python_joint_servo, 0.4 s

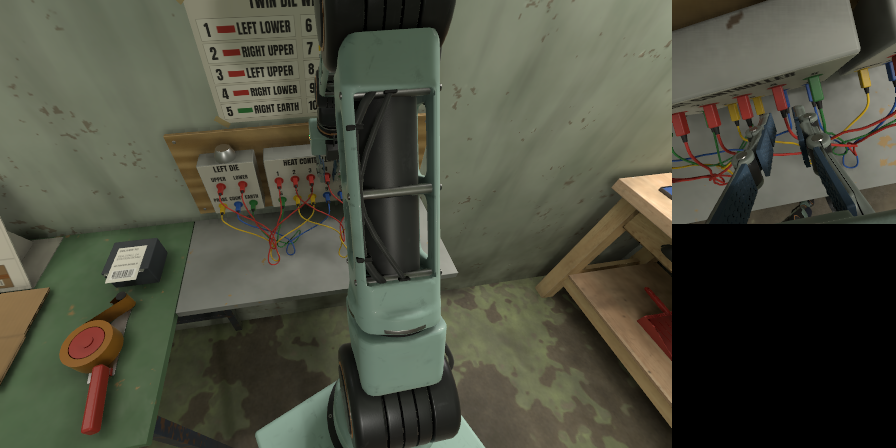R joints 20 26 -3 103 4 34 -4, 557 -210 238, 28 -10 -95, -36 -93 -1, 23. Torso joints 414. Camera -11 95 749, 58 -34 -74, -50 -87 0
arm.servo_j([0.348, 0.453, -0.049, 1.793, 0.066, 0.593, -0.073])
arm.gripper.move(0.023)
torso.move(0.414)

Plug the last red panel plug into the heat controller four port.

arm.servo_j([0.178, 0.427, -0.261, 1.821, 0.221, 0.615, -0.197])
